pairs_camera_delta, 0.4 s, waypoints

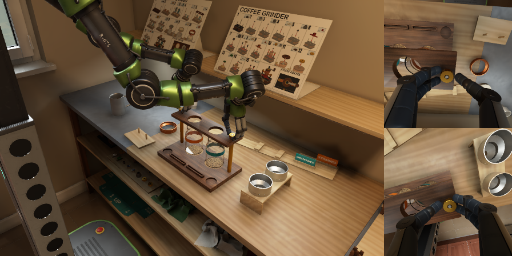R 152 21 1122, -1 85 52, 53 44 -72, 21, tips 0 -20 145, 12 17 146, -12 21 147. L -47 -90 1300, -1 85 52, -65 -40 64, 25, tips 0 22 145, 12 -21 147, -12 -21 147. Base. Camera 1623, 0 -85 -52

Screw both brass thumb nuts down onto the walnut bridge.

R: position x=+0 y=+0 z=+0 rotation rx=-0.1 ry=+0.1 rz=+0.2 grip=-2 thumb thumb_x=+0 thumb_y=+4 thumb_z=+0 index index_x=+0 index_y=+1 index_z=+0 middle middle_x=+0 middle_y=+1 middle_z=+0 | L: position x=+0 y=+0 z=-1 rotation rx=-0.1 ry=+0.2 rz=+0.1 grip=-7 thumb thumb_x=+0 thumb_y=-4 thumb_z=+1 index index_x=+0 index_y=+7 index_z=+0 middle middle_x=+0 middle_y=+6 middle_z=+0 | base forward=+0 left=+0 turn_left=+0.0
